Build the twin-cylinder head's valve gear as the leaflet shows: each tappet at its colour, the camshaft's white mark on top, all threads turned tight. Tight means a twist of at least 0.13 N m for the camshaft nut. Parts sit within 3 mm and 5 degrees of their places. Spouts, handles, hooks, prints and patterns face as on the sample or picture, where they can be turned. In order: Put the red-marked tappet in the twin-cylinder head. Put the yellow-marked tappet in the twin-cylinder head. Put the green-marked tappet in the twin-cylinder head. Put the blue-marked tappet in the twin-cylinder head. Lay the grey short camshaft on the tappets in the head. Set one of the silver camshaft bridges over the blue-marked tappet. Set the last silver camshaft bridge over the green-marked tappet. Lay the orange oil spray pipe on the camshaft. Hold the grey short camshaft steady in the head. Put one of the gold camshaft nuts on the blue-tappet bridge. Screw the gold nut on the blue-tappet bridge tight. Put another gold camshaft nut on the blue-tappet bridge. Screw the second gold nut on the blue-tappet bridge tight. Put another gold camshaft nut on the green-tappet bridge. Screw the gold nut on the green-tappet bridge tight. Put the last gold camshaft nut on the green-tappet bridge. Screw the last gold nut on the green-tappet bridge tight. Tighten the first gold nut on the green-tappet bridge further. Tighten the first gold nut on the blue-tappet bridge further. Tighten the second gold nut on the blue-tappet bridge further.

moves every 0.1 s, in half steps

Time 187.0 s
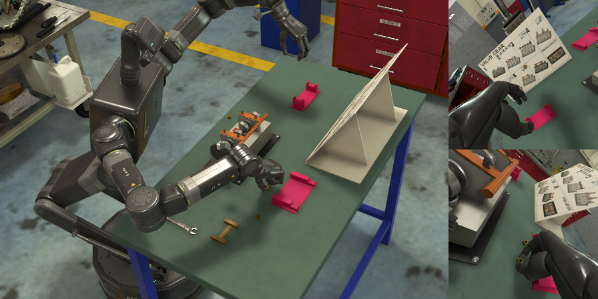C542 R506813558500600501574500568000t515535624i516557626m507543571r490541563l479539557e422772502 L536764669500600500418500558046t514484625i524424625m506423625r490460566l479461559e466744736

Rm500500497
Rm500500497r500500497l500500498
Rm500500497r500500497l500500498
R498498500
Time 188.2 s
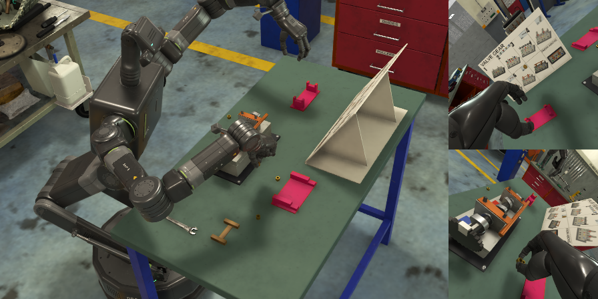C542 R499792568500600500547500588000t515536624i516558626m507544563r490542556l478541551e427765505 L536764669500600500418500558046t514484625i524424625m506423625r490460566l479461559e466744736

R472430540500462500500
R472432540500460500500
R472440540502460500500e532474527
R473452538502462502500
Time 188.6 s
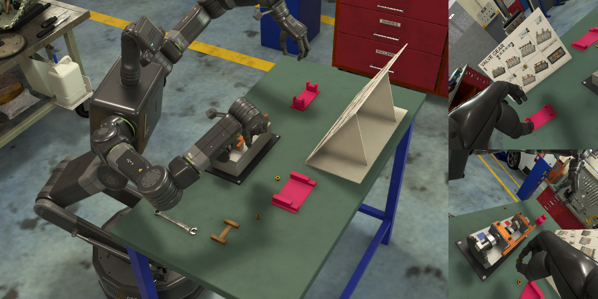C542 R494779576500600501520499598000t515536624i516558626m507544563r490542556l478541551e433760510 L536764669500600500418500558046t514484625i524424625m506423625r490460566l479461559e466744736

R471464538500462502500
R471476538500462500500
R473482536500464500500
R475486534500466500500
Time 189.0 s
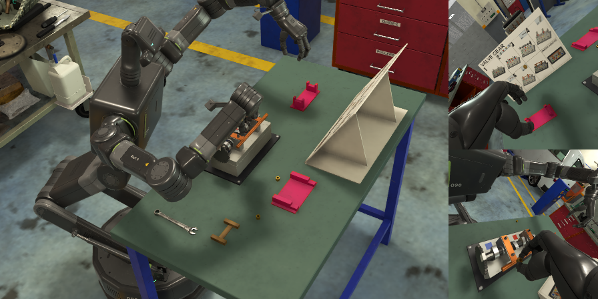C542 R488774584500600500493500600000t515536624i516558626m507544563r490542556l478541551e439758515 L536764669500600500418500558046t514484625i524424625m506423625r490460566l479461559e466744736

R479492528500472500500
R484498521502478500500
R491508509e507502507
R496516502500496502500e500502500
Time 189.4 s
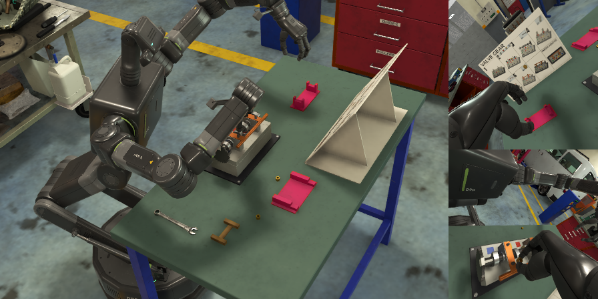C542 R486775588499600500480499598000t515536624i516558626m507544563r490542556l478541551e442758518 L536764669500600500418500558046t514484625i524424625m506423625r490460566l479461559e466744736

R496516500t502511497m500501500r500501499l500501499
R496512498500500500500
R498506498
R498504498
